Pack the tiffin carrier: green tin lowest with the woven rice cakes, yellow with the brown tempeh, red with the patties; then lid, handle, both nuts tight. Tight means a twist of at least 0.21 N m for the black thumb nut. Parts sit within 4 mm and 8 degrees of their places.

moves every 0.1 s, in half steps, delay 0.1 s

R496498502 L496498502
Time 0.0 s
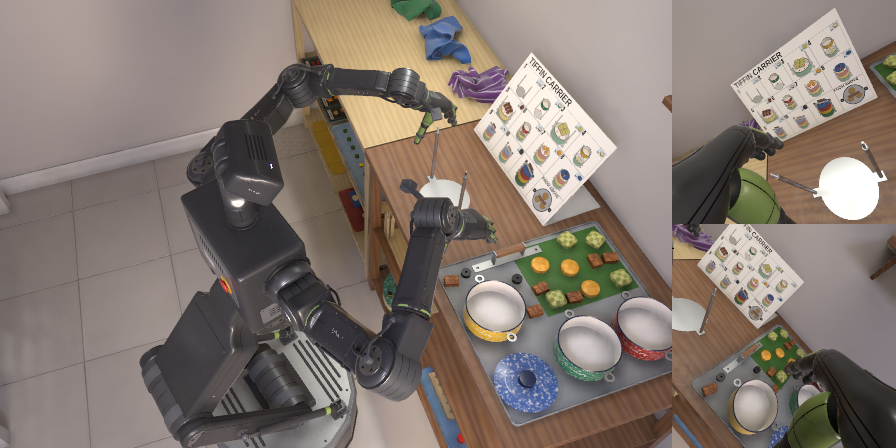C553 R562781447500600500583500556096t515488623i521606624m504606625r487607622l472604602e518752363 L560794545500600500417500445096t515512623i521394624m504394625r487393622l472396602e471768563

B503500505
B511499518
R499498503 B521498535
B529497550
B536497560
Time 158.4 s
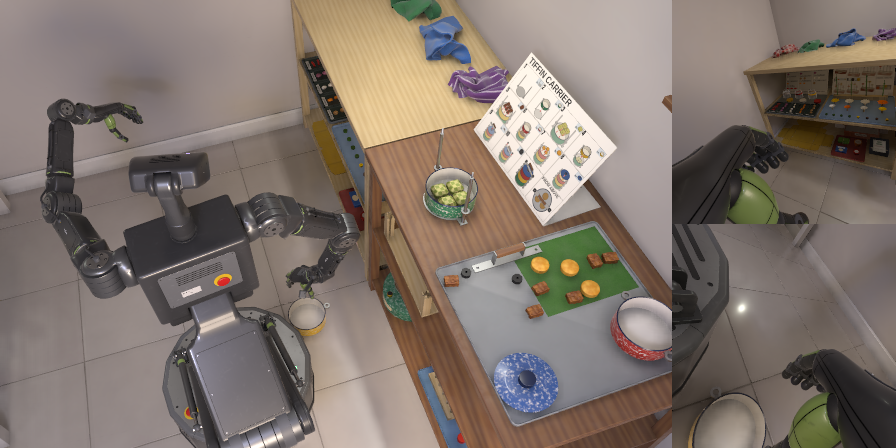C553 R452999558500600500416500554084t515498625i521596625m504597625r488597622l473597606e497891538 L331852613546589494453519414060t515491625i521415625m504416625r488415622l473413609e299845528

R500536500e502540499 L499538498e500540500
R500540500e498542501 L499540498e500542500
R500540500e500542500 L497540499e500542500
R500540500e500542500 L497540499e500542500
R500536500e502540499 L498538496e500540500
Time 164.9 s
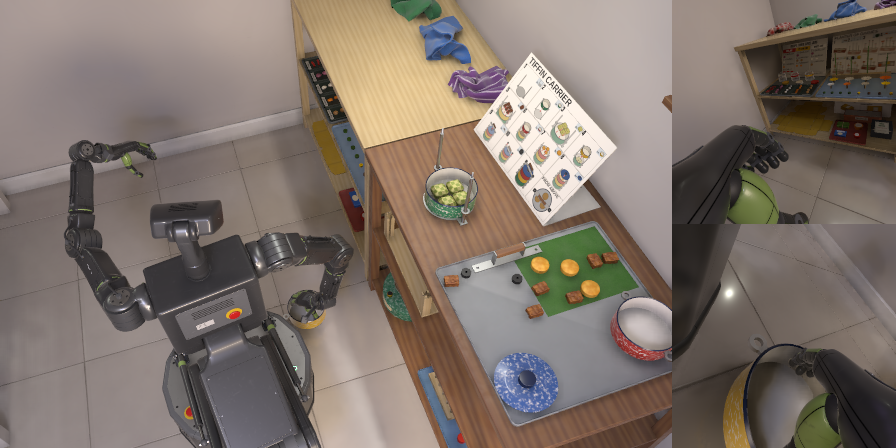C553 R453999558500600500422500563096t513491622i521615618m504612620r488617616l473613596e490933549 L331893613546589494453519414060t515491625i521415625m504416625r488415622l473413609e299887528

R500496500
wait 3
R500494500 L499494498
R500488500e499490503 L499488498e500490500
R500478500e496480502 L499480498e500482500
R500472500e498474501 L497474499e500474500
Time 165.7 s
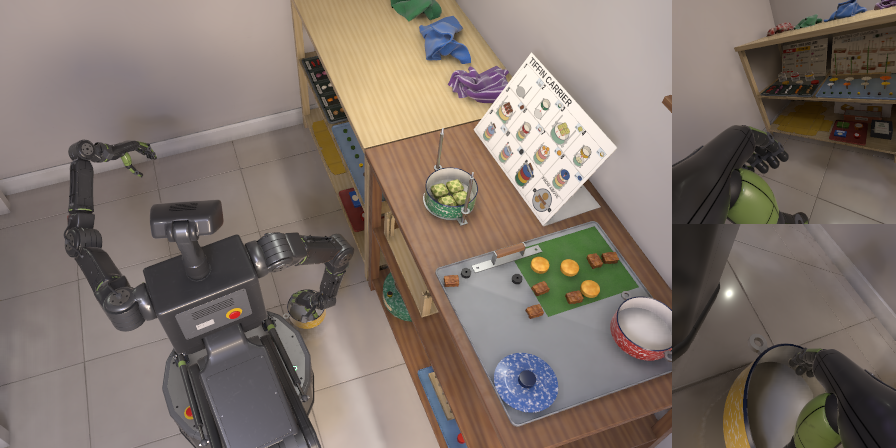C553 R453999558500600500422500563096t513491622i521615618m504612620r488617616l473613596e491932549 L331892613546589494453519414060t515491625i521415625m504416625r488415622l473413609e299886529

R500466500e500468500 L497468499e500468500
R500458500e502462499 L499460498e500462500
R500450500e503454501 L499452498e500456500
R499446498e505450502 L499448498e501452502
R498446501e505450502 L499446498e501452502
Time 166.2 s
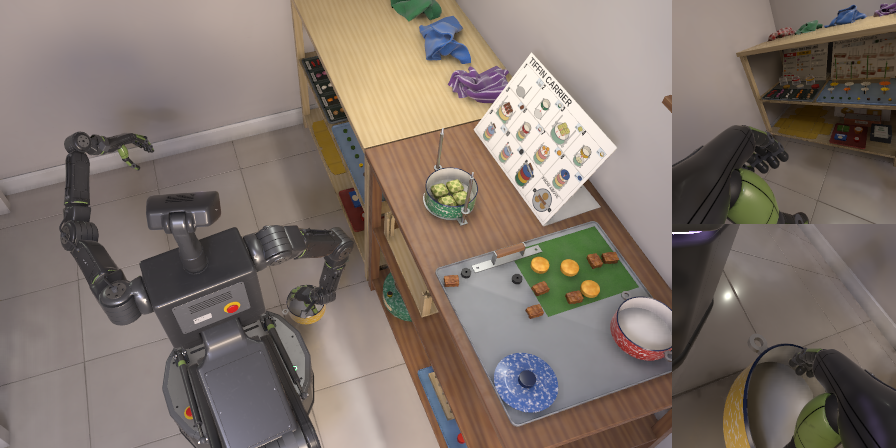C553 R453999558500600500422500563096t513491622i521615618m504612620r488617616l473613596e491922549 L331882613546589494453519414060t515491625i521415625m504416625r488415622l473413609e299877529

R498450501e504454500 L499450498e501454502
R500454500e502458499 L499456498e500458500
R501456497e500458500 L499458498e500458500
R500456500e500458500 L499456498e500458500
R498454501e500458500 L497456499e500458500
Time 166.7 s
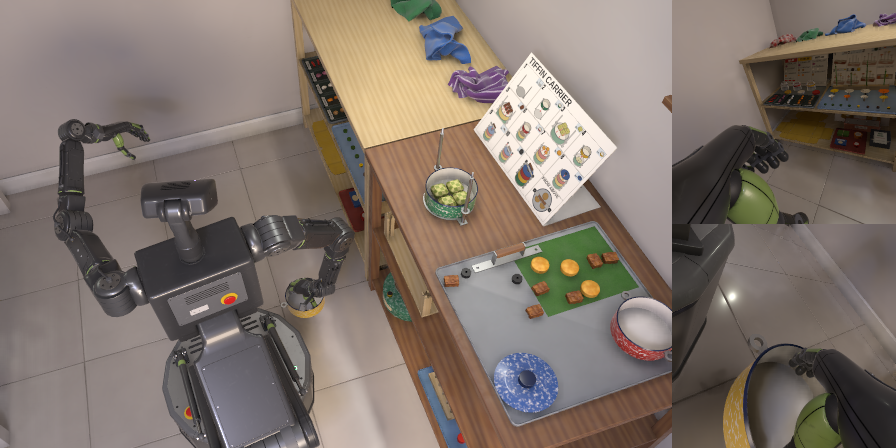C553 R453999558500600500422500563096t513491622i521615618m504612620r488617616l473613596e492910550 L331870613546589494453519414060t515491625i521415625m504416625r488415622l473413609e299864529

R499454498e500456500 L497454499e500456500
R501456497e498458501 L499456498e500458500
R500454500e500458500 L498456496e500458500
R498452501e503454501 L498454496e500456500
R500454500e502456499 L499454498e500458500
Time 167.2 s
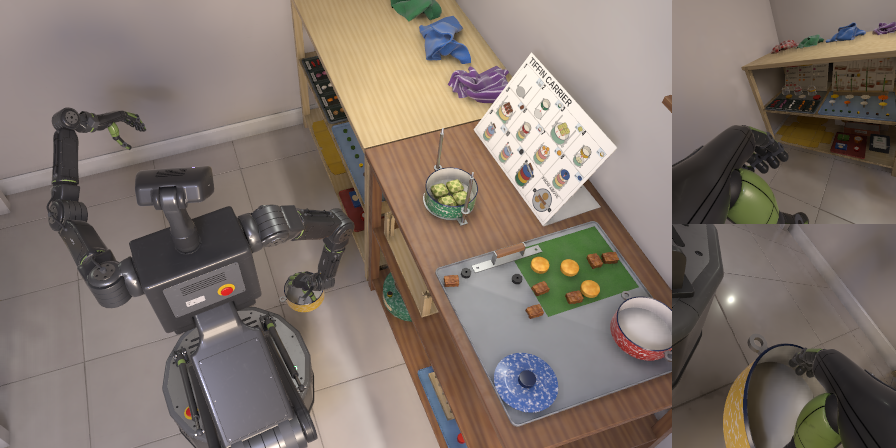C553 R453999558500600500422500563096t513491622i521615618m504612620r488617616l473613596e492898550 L331858613546589494453519414060t515491625i521415625m504416625r488415622l473413609e299853529

R500456500e500460500 L499458498e500458500
R502458499e498460501 L499460498e500460500
R499456498e500458500 L498456496e500458500
R499454498e500458500 L498456496e500458500
R499454498e502456499 L498454496e500456500
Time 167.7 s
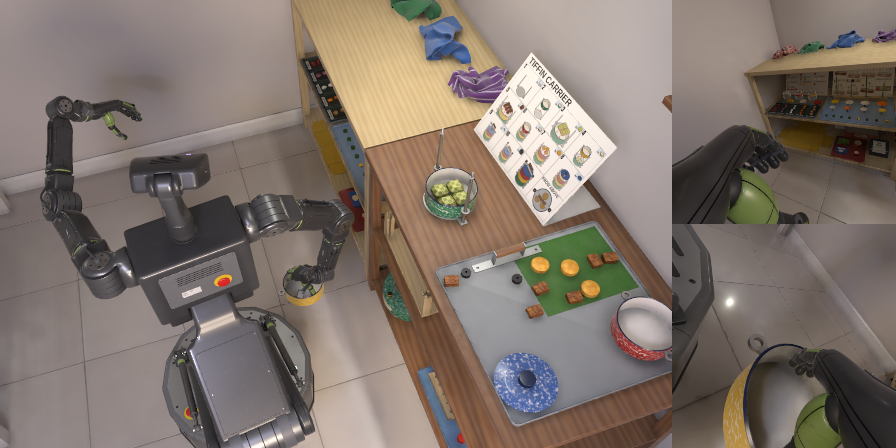C553 R453999558500600500422500563096t513491622i521615618m504612620r488617616l473613596e492887550 L331847613546589494453519414060t515491625i521415625m504416625r488415622l473413609e299841529

R500456500e500458500 L499456498e500458500
R500454500e503458501 L499456498e500458500
R500456500e501458502 L499458498e500460500
R500458500e500462500 L498460496e500462500
R499458498e500460500 L498458496e500462500
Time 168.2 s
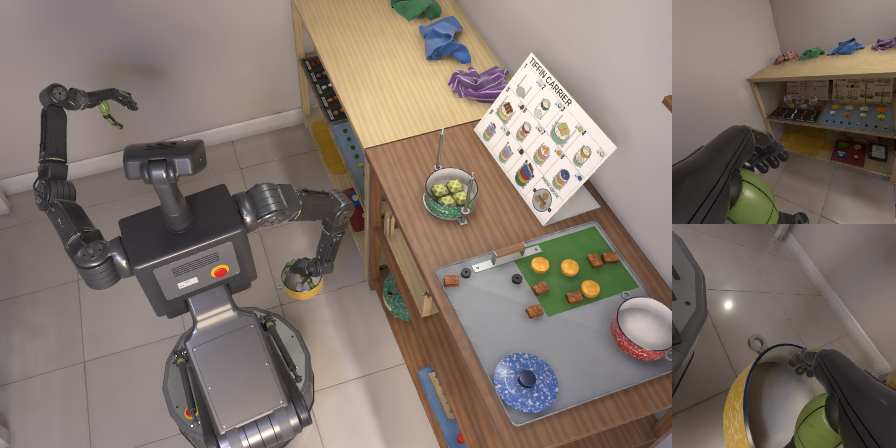C553 R453995558500600500422500563096t513491622i521615618m504612620r488617616l473613596e492873550 L331834614546589494453519414060t515491625i521415625m504416625r488415622l473413609e299828529

R499456498e502460499 L498456496e500460500
R500458500e499462498 L498460496e500460500
R499458498e499460498 L499458498e500458500
R499456498e500458500 L499456498e500458500
R499454498e501458502 L498456496e500458500
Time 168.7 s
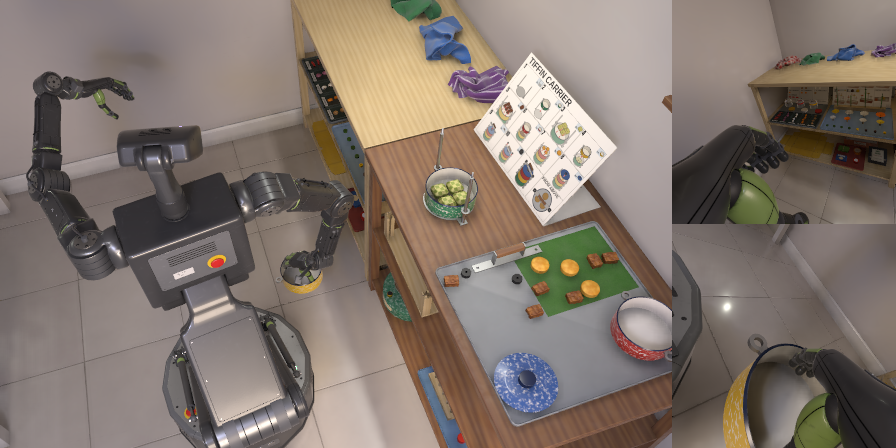C553 R453986558500600500422500563096t513491622i521615618m504612620r488617616l473613596e492865550 L331825613546589494453519414060t515491625i521415625m504416625r488415622l473413609e299819529

R500454500e501456502 L498456496e500460500
R500456500e500458500 L498458496e501458502
R500456500e500458500 L499456498e501458502
R499458498e500460500 L499458498e500460500
R499462498e497464499 L498462496e500464500
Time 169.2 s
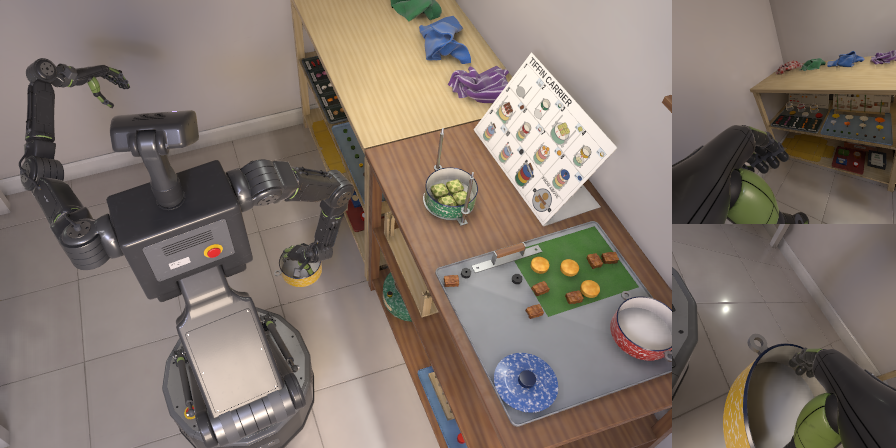C553 R453973558500600500422500563096t513491622i521615618m504612620r488617616l473613596e492851550 L331812614546589494453519414060t515491625i521415625m504416625r488415622l473413609e299806529

R499470498e490470498 L498470496e499468498
R499478498e492478497 L498478496e499476498
R500484500e497488499 L498486496
hold
R500494500
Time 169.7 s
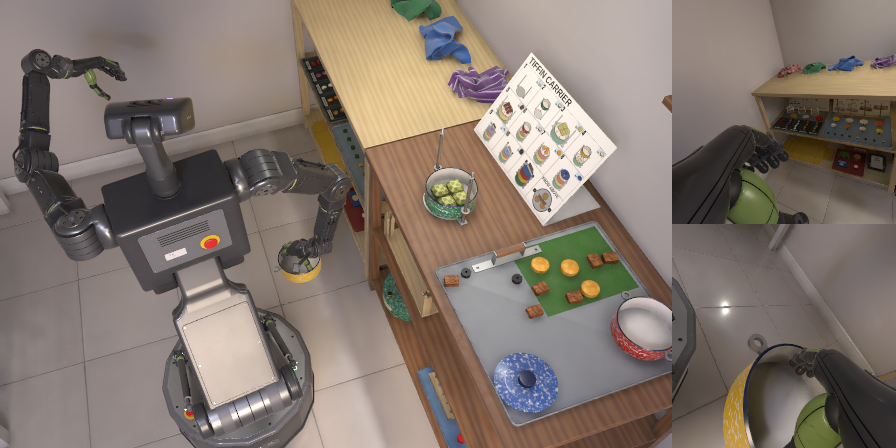C553 R453968558500600500422500563096t513491622i521615618m504612620r488617616l473613596e490846549 L331807613546589494453519414060t515491625i521415625m504416625r488415622l473413609e299801528

hold
hold
hold
R496482506
R491466515
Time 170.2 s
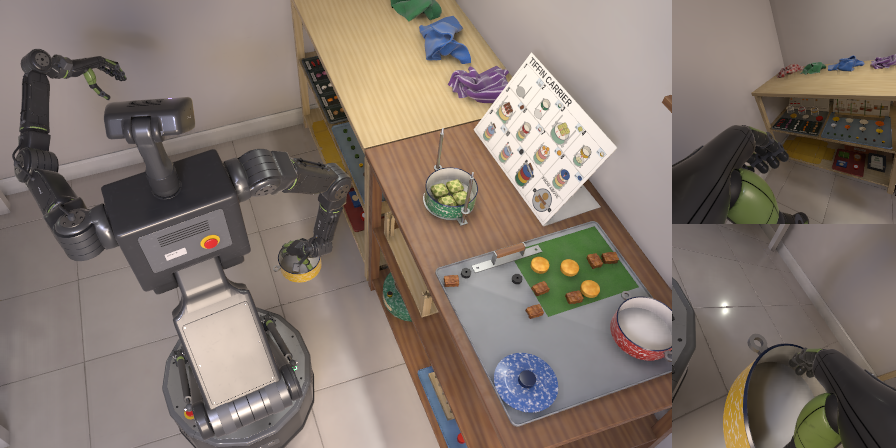C553 R453968558500600500422500563096t513491622i521615618m504612620r488617616l473613596e490846549 L331807613546589494453519414060t515491625i521415625m504416625r488415622l473413609e299801528

R485446526
R483432531500502500500
R481424537
R479422537
R477420538e522442525
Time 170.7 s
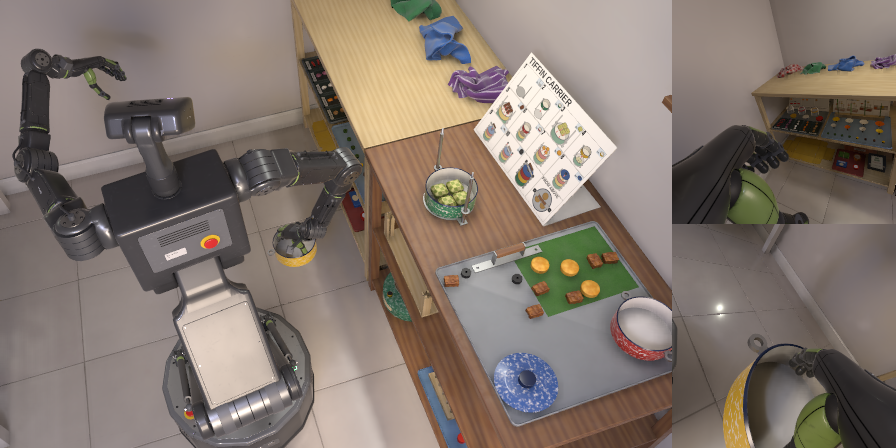C553 R449952567500600500423500563096t513491622i521615618m504612620r488617616l473613596e498835554 L331806613546589494453519414060t515491625i521415625m504416625r488415622l473413609e299801528

R477420538500502500500e517442525
R479420537e518444521
R479422537e519446514
R479422537e514446513
R479420537500502500500e510448513
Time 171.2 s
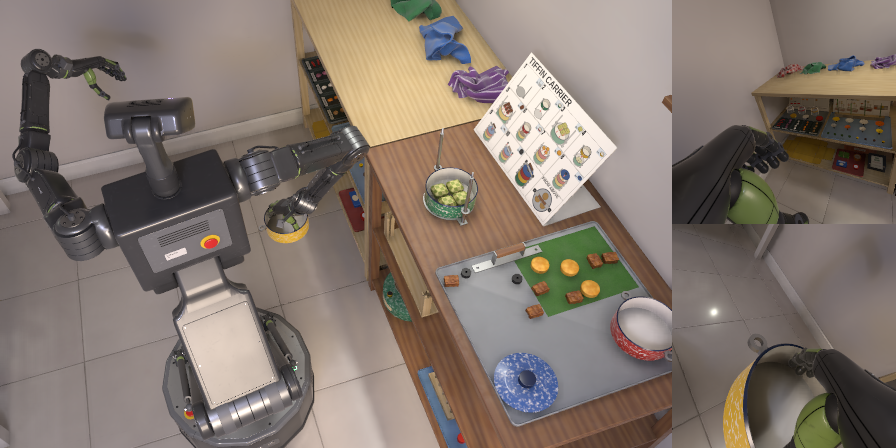C553 R443931578500600500423500564096t513491622i521615618m504612620r488617616l473613596e503820559 L331806613546589494453519414060t515491625i521415625m504416625r488415622l473413609e299801528

R479422537e507450512
R477422538e507450510
R478420540e509452505
R479422537e509458501
R480420535498502501500e514464492
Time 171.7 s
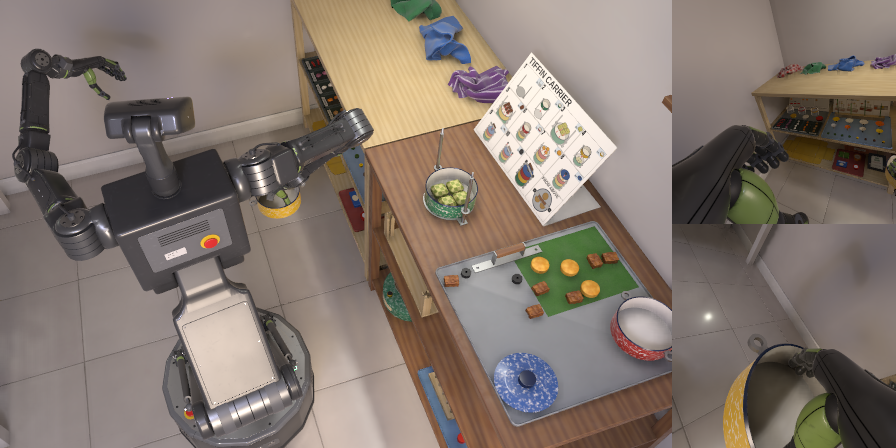C553 R438910589500600500423500564096t513491622i521615618m504612620r488617616l473613596e506806562 L331807613546589494453519414060t515491625i521415625m504416625r488415622l473413609e299801528

R481420532e516470487
R480418528e514472487
R481416526e512478486
R482414523500502500500e513478486
R483412520
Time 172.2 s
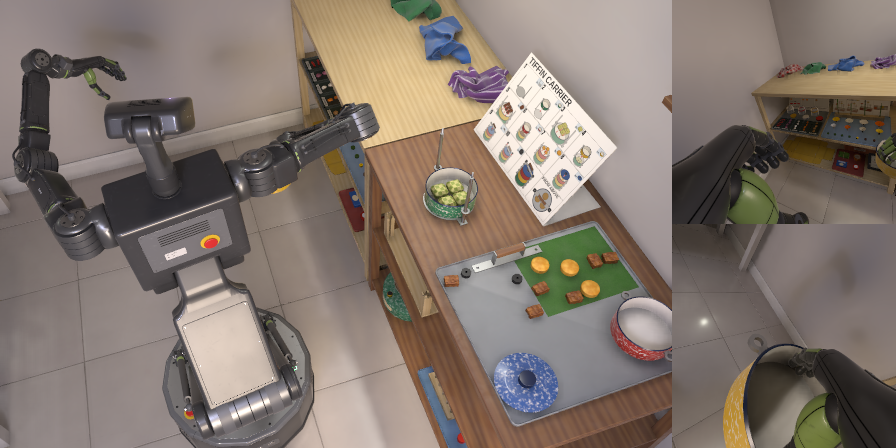C553 R433888597500600500424500565096t513491622i521615618m504612620r488617616l473613596e510797559 L331806613546589494453519414060t515491625i521415625m504416625r488415622l473413609e299801528

R483412516500502500500
R485412511
R486412508498502501500
R487410506498504501500
R490408502
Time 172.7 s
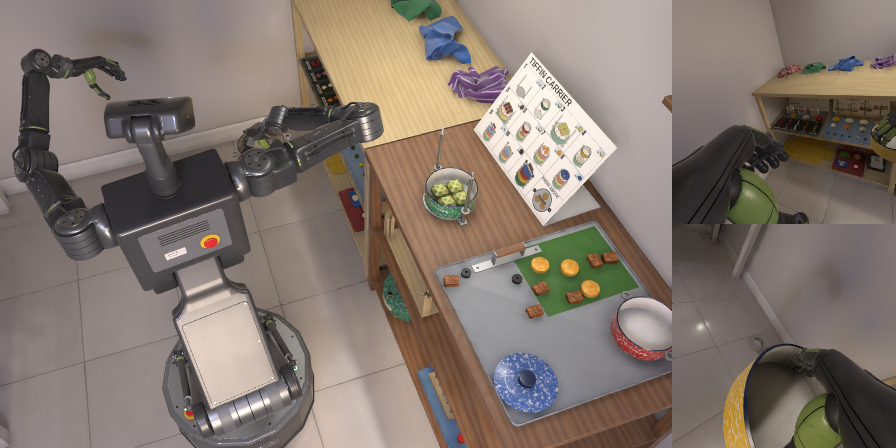C553 R429862602500600500426500567096t513491622i521615618m504612620r488617616l473613596e514792554 L331806613546589494453519414060t515491625i521415625m504416625r488415622l473413609e299801528

R491408499500502500500
R490408498500504500500
R491410495
R491410495500504500500
R491410495
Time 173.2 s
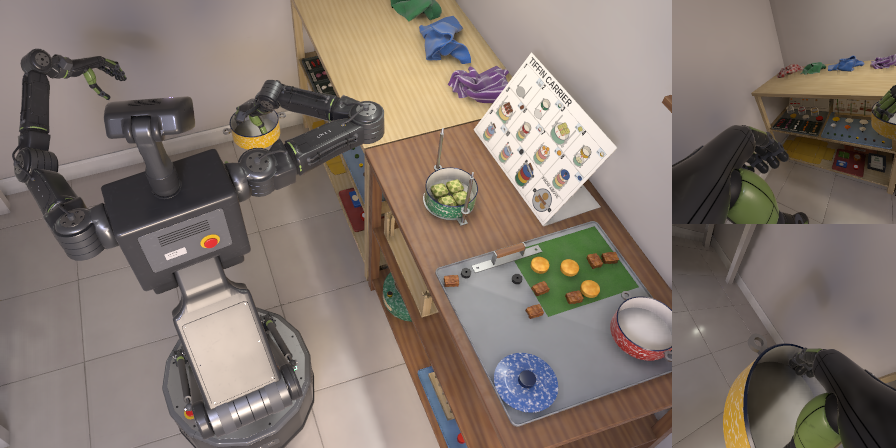C553 R428841602500600500428500569096t513491622i521615618m504612620r488617616l473613596e515791552 L331806613546589494453519414060t515491625i521415625m504416625r488415622l473413609e299801528

R491410495500502500500
R492416497500502500500
R494436496
R496458495500502500500
R497478497
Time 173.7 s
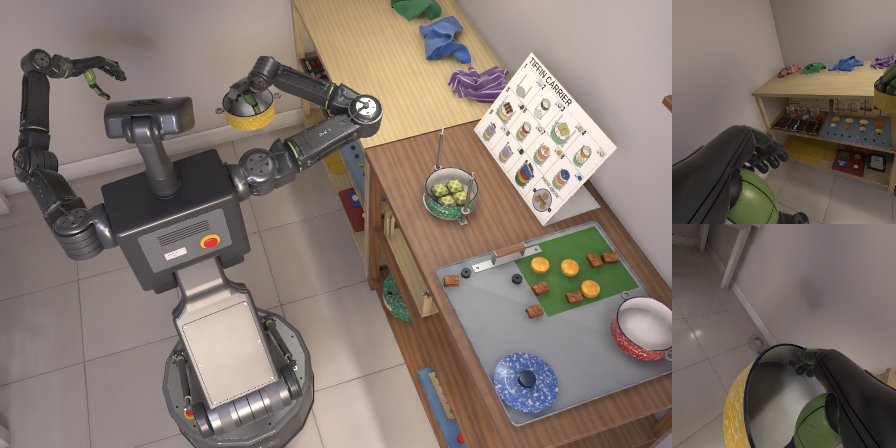C553 R426821601500600500430500571096t513491622i521616618m504612620r488617616l473613596e513787554 L331806613546589494453519414060t515491625i521415625m504416625r488415622l473413609e299801528

hold
R499496498
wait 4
R498496496
hold
hold
R485490496502502499500 L486498488500498500500
R469482494502504499500 L470498480500496500500
